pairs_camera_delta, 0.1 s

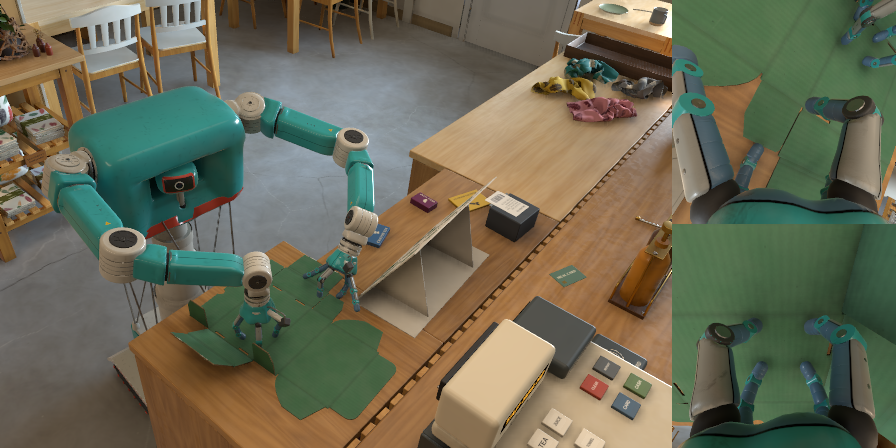R -192 274 1488, -6 78 62, -99 4 -14, 63, tips 0 -39 124, 38 0 123, 0 37 123, -37 0 123. L -19 189 1581, -40 91 12, -58 -15 -80, 69, tips 0 38 118, 96 0 109, 0 -44 118, -95 0 110. Base. Camera 1973, 5 -78 -63

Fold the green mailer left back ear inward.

R: position x=-1 y=+12 z=+10 rotation rx=+0.1 ry=-0.3 rz=+0.3 grip=+1 thumb thumb_x=+0 thumb_y=+1 thumb_z=+0 index index_x=+0 index_y=+0 index_z=+1 middle middle_x=+0 middle_y=+0 middle_z=+1 ring ring_x=-3 ring_y=+0 ring_z=+2 | L: position x=+0 y=+0 z=-3 rotation rx=-5.2 ry=-2.5 rz=+3.4 grip=-16 thumb thumb_x=+0 thumb_y=+0 thumb_z=+0 index index_x=+0 index_y=+0 index_z=+1 middle middle_x=+0 middle_y=+13 middle_z=-1 ring ring_x=-2 ring_y=+0 ring_z=-2 | base forward=+0 left=+0 turn_left=+0.0
